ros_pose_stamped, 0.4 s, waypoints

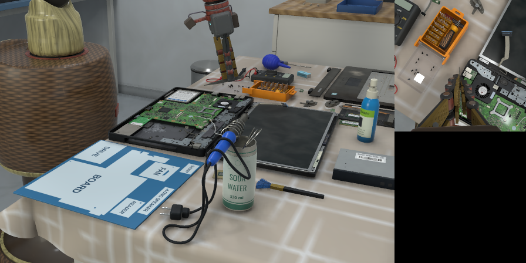R 538 -133 78, 21 3 -98, 13 -99 0, 2. Base. Camera 416 -1443 457, 2 92 -39, 100 -2 1
pose: {position: {x: 0.5384, y: -0.1335, z: 0.0778}, orientation: {x: -0.992, y: -0.065, z: -0.108, w: 0.006}}
gripper: {position: 0.0015}
base: {forward: 0.0000, left: 0.0000, turn_left: 0.000}

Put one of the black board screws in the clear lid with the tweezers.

pose: {position: {x: 0.5392, y: -0.0935, z: 0.0778}, orientation: {x: -0.876, y: -0.475, z: -0.077, w: 0.042}}
gripper: {position: 0.0000}
base: {forward: 0.0004, left: 0.0006, turn_left: 0.000}
